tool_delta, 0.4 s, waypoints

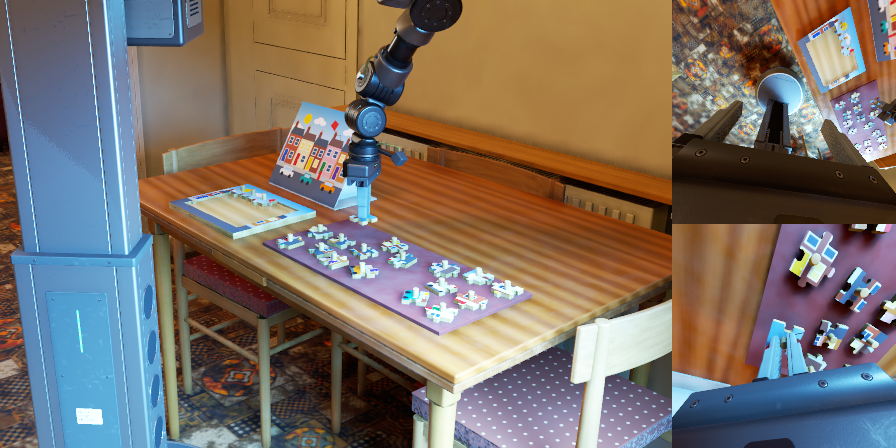R 65 582 1672, 0 100 0, -30 0 -95, 10. L -440 163 1729, 0 100 0, 100 0 -5, 110. Base. Camera 1420, 0 34 94, 100 -1 0

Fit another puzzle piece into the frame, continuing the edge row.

R358442492500500500490 L501500500 B500500500
